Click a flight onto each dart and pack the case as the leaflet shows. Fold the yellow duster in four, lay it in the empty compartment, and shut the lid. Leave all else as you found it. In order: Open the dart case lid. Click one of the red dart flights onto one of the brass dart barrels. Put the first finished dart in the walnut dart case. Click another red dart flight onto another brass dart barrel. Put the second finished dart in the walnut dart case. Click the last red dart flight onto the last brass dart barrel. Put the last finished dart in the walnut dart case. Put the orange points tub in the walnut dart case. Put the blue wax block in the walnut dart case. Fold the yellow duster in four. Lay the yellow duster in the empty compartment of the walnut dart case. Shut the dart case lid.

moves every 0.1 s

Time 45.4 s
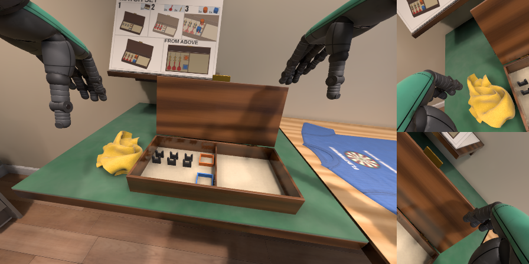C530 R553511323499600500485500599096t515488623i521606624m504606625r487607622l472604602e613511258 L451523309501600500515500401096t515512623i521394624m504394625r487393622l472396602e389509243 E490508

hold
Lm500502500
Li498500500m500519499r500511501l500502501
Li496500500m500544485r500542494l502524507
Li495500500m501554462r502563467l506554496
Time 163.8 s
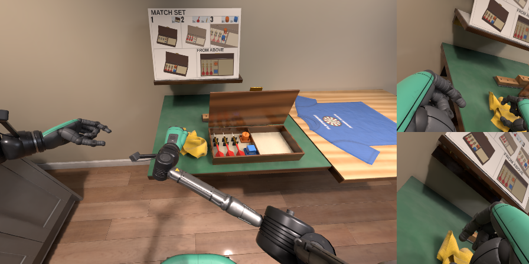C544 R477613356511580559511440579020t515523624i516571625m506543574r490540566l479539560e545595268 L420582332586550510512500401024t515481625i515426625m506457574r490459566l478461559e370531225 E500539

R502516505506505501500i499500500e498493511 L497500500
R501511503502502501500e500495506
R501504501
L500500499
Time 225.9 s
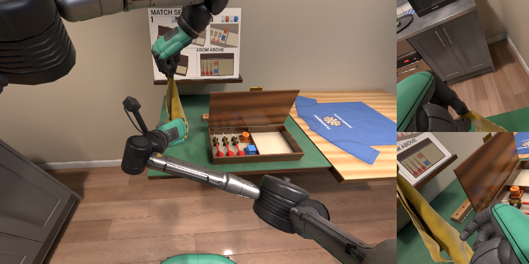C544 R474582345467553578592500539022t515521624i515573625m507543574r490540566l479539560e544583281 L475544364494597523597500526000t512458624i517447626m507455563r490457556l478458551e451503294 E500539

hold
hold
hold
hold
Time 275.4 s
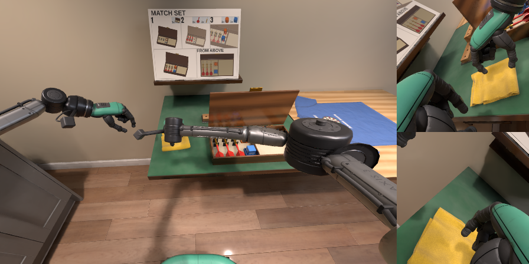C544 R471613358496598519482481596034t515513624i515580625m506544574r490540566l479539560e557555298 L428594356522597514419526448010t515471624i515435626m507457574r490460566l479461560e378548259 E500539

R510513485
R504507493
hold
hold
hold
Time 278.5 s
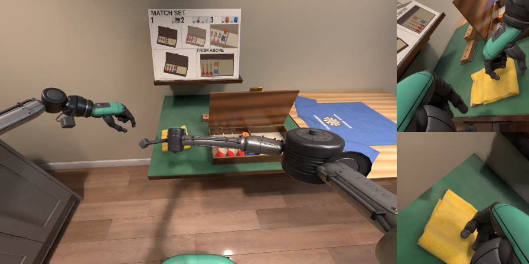C544 R473623357498599515483484597029t515516624i515577625m506544574r490540566l479539560e557560296 L428594356522597514419526448010t515471624i515435626m507457574r490460566l479461560e378548259 E500539

R499499503t500504500
Ri500496500
R500500502t500503500i500496500
R500500503t500503500i500496500
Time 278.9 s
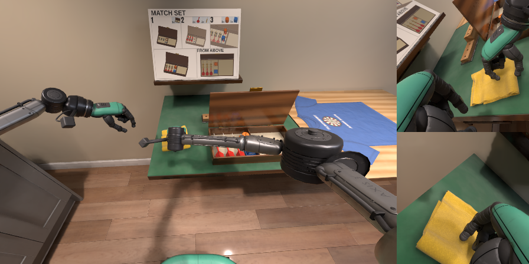C544 R472623358498599516483484597023t515520624i515572625m506544574r490540566l479539560e556560296 L428594356522597514419526448010t515471624i515435626m507457574r490460566l479461560e378548259 E500539

R500499503t500504500i500496500
R500499502t500504500i500496500
R500499502t500504500i500496500
R500500503t500504500i500496500
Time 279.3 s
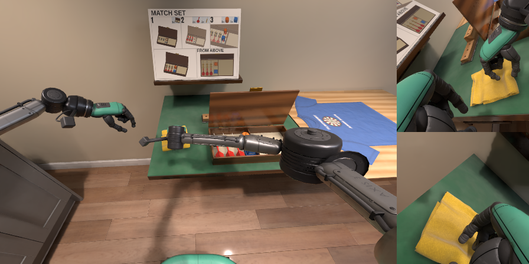C544 R472623359498599516483484597016t515524624i515567625m506544574r490540566l479539560e556560296 L428594356522597514419526448010t515471624i515435626m507457574r490460566l479461560e378548259 E500539

R499500503t500504500i500496500
R499500502t500504500i500496500
R499500502t500504500i500495500
R500500502t500504500i500495500
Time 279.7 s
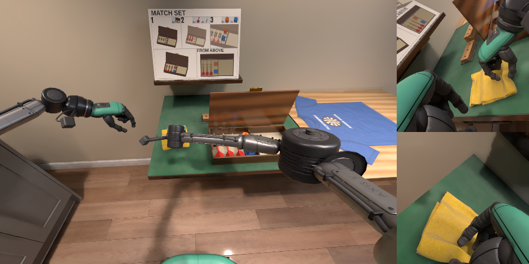C544 R472623360498599516483484597009t515529624i515562625m506544574r490540566l479539560e555560296 L428594356522597514419526448010t515471624i515435626m507457574r490460566l479461560e378548259 E500539

R500500502t500504500i501495500
R499501503t500504500i501495500
R499501503500500501500t500505500i501495500
R500501503t500505500i500495500
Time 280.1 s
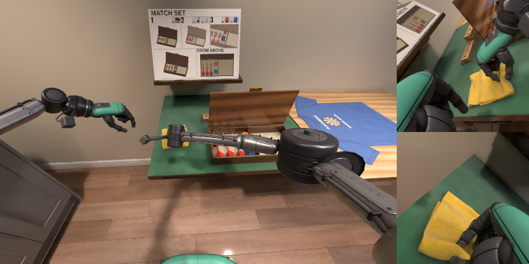C544 R472623361497599516483484597002t515533625i516556626m506544574r490540566l479539560e554560296 L428594356522597514419526448010t515471624i515435626m507457574r490460566l479461560e378548259 E500539

R501501503t500505500i500495500
R500502501t500506500i501494499
Rt500507499i501492498
Rt500505499i501494498
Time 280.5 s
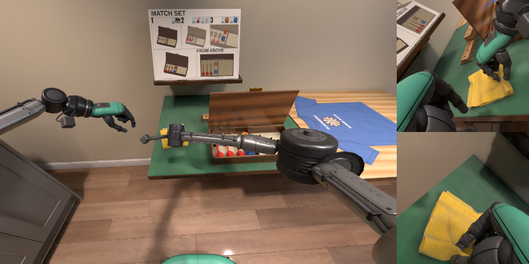C544 R472623362497599516483484597000t515534625i516553626m506544574r490540566l479539560e554560297 L428594356522597514419526448010t515471624i515435626m507457574r490460566l479461560e378548259 E500539

Rt501511497i502490497m500500499r500500499l500500499
Rt502519493i503482493m500500497r500500497l500500497
Rt503525490i504477489l501500497
Rt503525490i503478489m500500497r500500497
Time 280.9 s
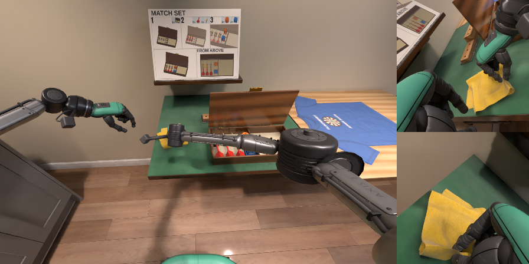C544 R472624362497599516483484597000t514536625i518550625m506544572r490540563l479539557e554560296 L428594356522597514419526448010t515471624i515435626m507457574r490460566l479461560e378548259 E500539

Rm500500497r500500497l501501497
Rm500500497r500500497
R500500500i504478490m500500497r500500497l500500498
R500495501m500500497r500500497l500500498
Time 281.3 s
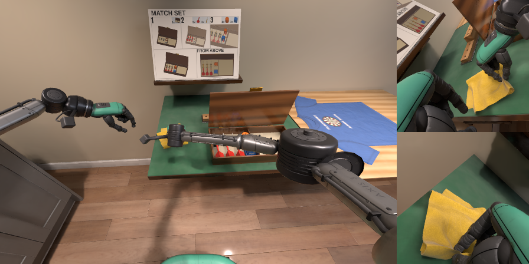C544 R471623362497599516483484597000t513536625i517551625m506544568r490540560l479539554e554560296 L428594356522597514419526448010t515471624i515435626m507457574r490460566l479461560e378548259 E500539

R501488503m500500497l500500498
R501480504m500500497r500501497l500501498
R500474505m500500497
R501470503m500501498l500501499
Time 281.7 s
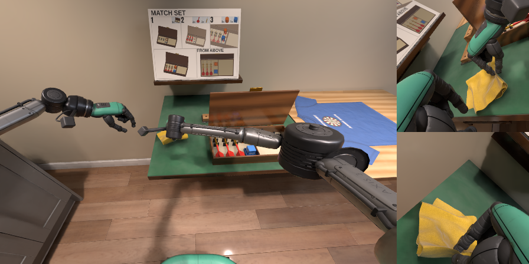C544 R472614364497599516483484597000t514536625i517550625m506544564r491541557l479540552e555557297 L428594356522597514419526448010t515471624i515435626m507457574r490460566l479461560e378548259 E500539

R503467500499501499500m500501498r499501499l500501499e505483505
R507465497497501499500e508481505
R510463493495501499500r499501499l500501499e512481504
R512463490494501499500r500502499
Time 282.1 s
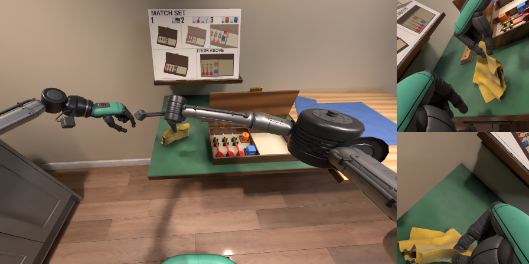C544 R475599362498599511484489598000t514536625i517550625m506545563r490542556l478542551e559550299 L428594356522597514419526447010t515471624i515435626m507457574r490460566l479461560e378548259 E500539

R513463489493501499500
R511468490494501499500
R508476492496501499500
R505486495497501500500
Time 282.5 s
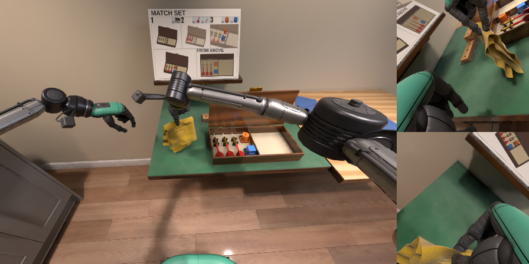C544 R479587358499600504486496599000t514536625i517550625m506545562r490543556l478542550e563544300 L428594356522597514419526448010t515471624i515435626m507457574r490460566l479461560e378548259 E500539

R502494498
R500499499
hold
hold
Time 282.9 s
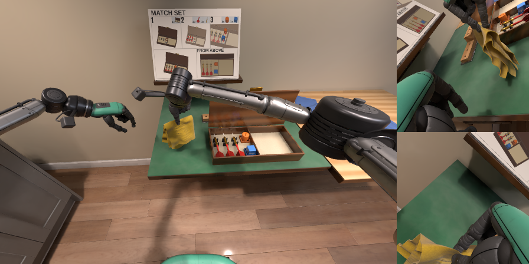C544 R479586357499600503486497599000t514536625i517550625m506545562r490543556l478542550e563544300 L428594356522597514419526448010t515471624i515435626m507457574r490460566l479461560e378548259 E500539

hold
hold
hold
hold
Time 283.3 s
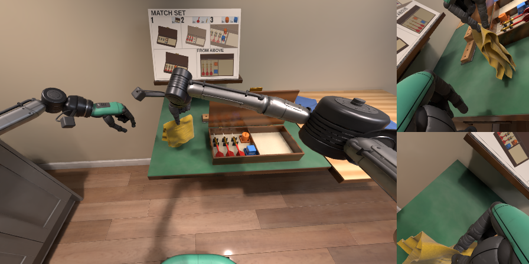C544 R479586357499600503486497599000t514536625i517550625m506545562r490543556l478542550e563544300 L428594356522597514419526448010t515471624i515435626m507457574r490460566l479461560e378548259 E500539

hold
hold
hold
hold
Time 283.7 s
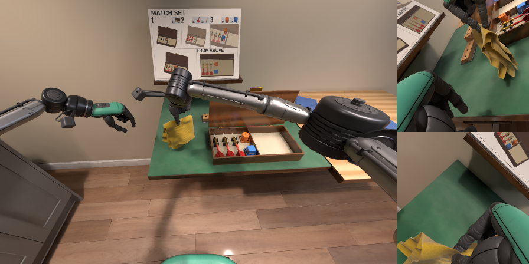C544 R479587357499600503486497599000t514536625i517550625m506545562r490543556l478542550e563544300 L428594356522597514419526448010t515471624i515435626m507457574r490460566l479461560e378548259 E500539

hold
hold
hold
hold
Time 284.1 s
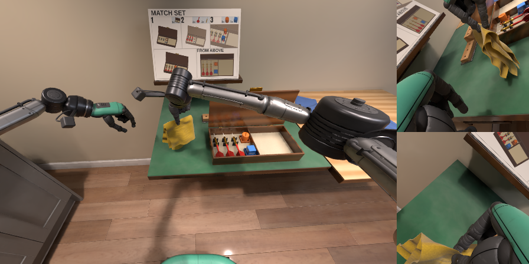C544 R479587357499600503486497599000t514536625i517550625m506545562r490543556l478542550e563544300 L428594356522597514419526448010t515471624i515435626m507457574r490460566l479461560e378548259 E500539

hold
hold
hold
hold
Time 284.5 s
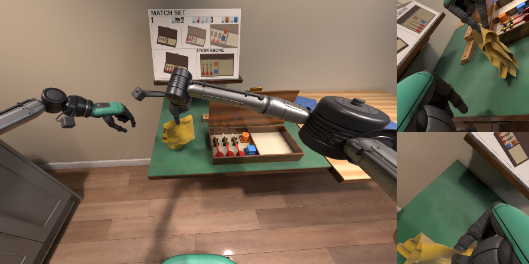C544 R479587357499600503486497599000t514536625i517550625m506545562r490543556l478542550e563544300 L428594356522597514419526448010t515471624i515435626m507457574r490460566l479461560e378548259 E500539

hold
hold
hold
hold
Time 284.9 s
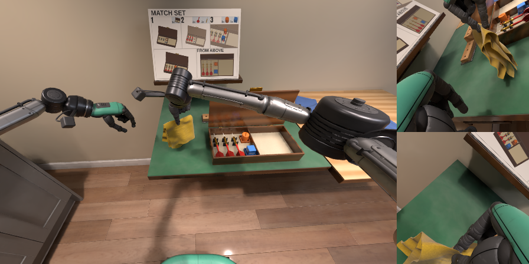C544 R479587357499600503486497599000t514536625i517550625m506545562r490543556l478542550e563544300 L428594356522597514419526448010t515471624i515435626m507457574r490460566l479461560e378548259 E500539

hold
hold
hold
hold
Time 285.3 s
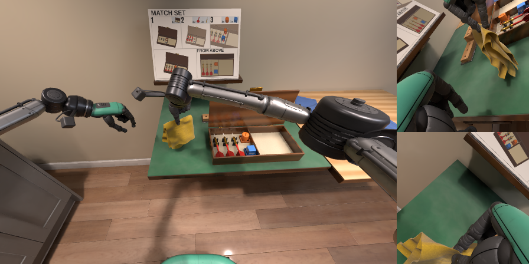C544 R479587357499600503486497599000t514536625i517550625m506545562r490543556l478542550e563544300 L428594356522597514419526448010t515471624i515435626m507457574r490460566l479461560e378548259 E500539

hold
hold
hold
hold
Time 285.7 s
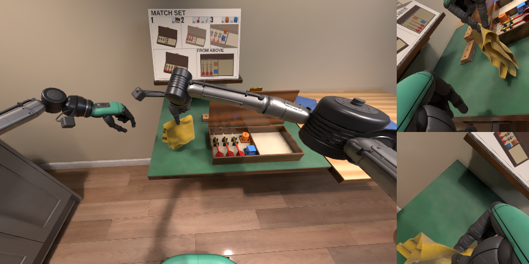C544 R479587357499600503486497599000t514536625i517550625m506545562r490543556l478542550e563544300 L428594356522597514419526448010t515471624i515435626m507457574r490460566l479461560e378548259 E500539

R509497491498500499500
R518495481496501499500
R526492472495501499500e528495495
R532491465493501499500e534495492
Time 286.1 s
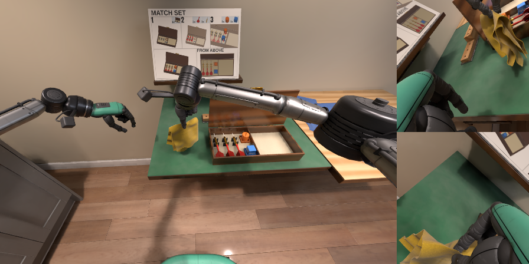C544 R487584348500600497487503599000t514536625i517550625m506545562r490543556l478542550e571543299 L428594356522597514419526448010t515471624i515435626m507457574r490460566l479461560e378548259 E500539

R535490461492501499500e535496490
R536490460492502499500e536498487
R538491462492502498500e535497485
R539492463492501498500e534496483
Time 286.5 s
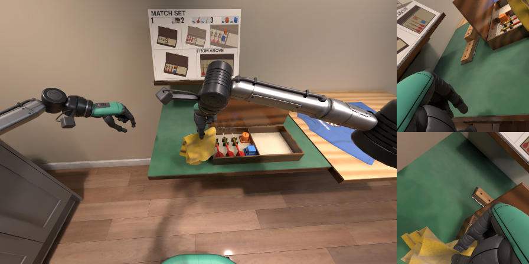C544 R503580332501599487490513599000t514536625i517550625m506545562r490543556l478542550e586542293 L428594356522597514419526448010t515471624i515435626m507457574r490460566l479461560e378548259 E500539

R541495467492501499500e537497479
R544497471492501499500
R546500476493501499500
R547503481494501498500
